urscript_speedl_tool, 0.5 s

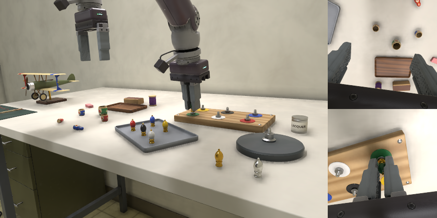R 73 141 687, 9 98 17, -75 -5 66, 12. L -198 -1 738, 0 100 0, -71 0 71, 94. Camera 188, -1 21 98, 100 4 0

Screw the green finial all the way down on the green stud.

speedl(in_tool([0.000, 0.000, 0.001, 0.00, 0.00, 2.25]), a=5) # right
rq_move(255) # right
speedl(in_tool([0.000, 0.000, 0.000, 0.00, 0.00, 0.00]), a=5) # left
rq_move(0) # left
